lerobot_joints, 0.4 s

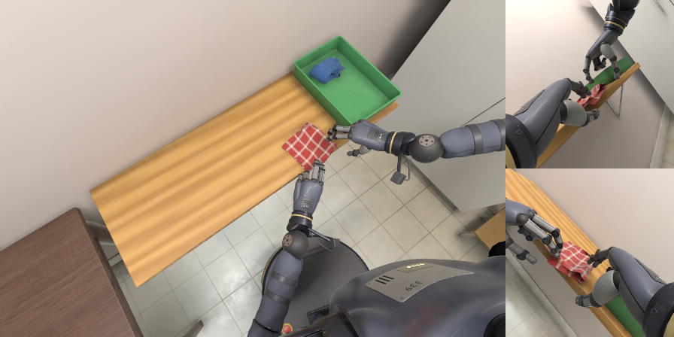R joints 87 60 -123 127 -13 -27 94, 465 -121 37, 30 27 -91, 68 61 41, 72, tips 15 3 124, 24 90 125, 6 91 125, -10 40 66, -21 39 59. L joints -16 19 -36 118 -36 -8 41, 404 -18 -7, 63 -45 -63, -52 36 -78, 39, tips 21 -39 124, 21 -92 126, 4 -93 125, -10 -40 66, -21 -39 59. Torso joints 639. Base. Camera 228 238 751, 33 -10 -94, -32 -95 -1
{"right_j1.pos": 87.4, "right_j2.pos": 60.3, "right_j3.pos": -123.5, "right_j4.pos": 126.9, "right_j5.pos": -13.1, "right_j6.pos": -27.5, "right_j7.pos": 93.7, "right_grip.pos": 75, "right_thumb_x.pos": 15.3, "right_thumb_y.pos": 3.0, "right_thumb_z.pos": 124.4, "right_index_x.pos": 23.8, "right_index_y.pos": 89.8, "right_index_z.pos": 125.5, "right_middle_x.pos": 6.3, "right_middle_y.pos": 90.5, "right_middle_z.pos": 125.2, "right_ring_x.pos": -9.9, "right_ring_y.pos": 40.4, "right_ring_z.pos": 66.1, "right_little_x.pos": -21.3, "right_little_y.pos": 38.7, "right_little_z.pos": 59.4, "left_j1.pos": -16.0, "left_j2.pos": 19.0, "left_j3.pos": -36.5, "left_j4.pos": 118.5, "left_j5.pos": -35.9, "left_j6.pos": -8.3, "left_j7.pos": 41.1, "left_grip.pos": 41, "left_thumb_x.pos": 21.0, "left_thumb_y.pos": -38.6, "left_thumb_z.pos": 124.3, "left_index_x.pos": 20.7, "left_index_y.pos": -91.9, "left_index_z.pos": 125.6, "left_middle_x.pos": 3.9, "left_middle_y.pos": -93.3, "left_middle_z.pos": 125.0, "left_ring_x.pos": -9.5, "left_ring_y.pos": -39.7, "left_ring_z.pos": 66.2, "left_little_x.pos": -21.4, "left_little_y.pos": -38.5, "left_little_z.pos": 59.1, "t1.pos": 638.6, "forward.pos": 0.0, "left.pos": 0.0, "turn_left.pos": 0.0}

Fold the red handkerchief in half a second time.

{"right_j1.pos": 87.4, "right_j2.pos": 60.4, "right_j3.pos": -123.5, "right_j4.pos": 127.0, "right_j5.pos": -13.1, "right_j6.pos": -27.5, "right_j7.pos": 93.7, "right_grip.pos": 75, "right_thumb_x.pos": 15.4, "right_thumb_y.pos": 2.8, "right_thumb_z.pos": 124.1, "right_index_x.pos": 23.8, "right_index_y.pos": 89.9, "right_index_z.pos": 125.4, "right_middle_x.pos": 6.3, "right_middle_y.pos": 90.6, "right_middle_z.pos": 125.1, "right_ring_x.pos": -10.0, "right_ring_y.pos": 40.4, "right_ring_z.pos": 65.8, "right_little_x.pos": -21.0, "right_little_y.pos": 38.8, "right_little_z.pos": 59.4, "left_j1.pos": -11.5, "left_j2.pos": 17.4, "left_j3.pos": -37.9, "left_j4.pos": 114.9, "left_j5.pos": -34.6, "left_j6.pos": -9.2, "left_j7.pos": 41.1, "left_grip.pos": 40, "left_thumb_x.pos": 21.0, "left_thumb_y.pos": -38.7, "left_thumb_z.pos": 124.3, "left_index_x.pos": 20.6, "left_index_y.pos": -92.1, "left_index_z.pos": 125.6, "left_middle_x.pos": 3.9, "left_middle_y.pos": -93.5, "left_middle_z.pos": 125.0, "left_ring_x.pos": -9.6, "left_ring_y.pos": -39.7, "left_ring_z.pos": 66.4, "left_little_x.pos": -21.0, "left_little_y.pos": -38.7, "left_little_z.pos": 58.6, "t1.pos": 638.7, "forward.pos": 0.0, "left.pos": 0.0, "turn_left.pos": 0.0}
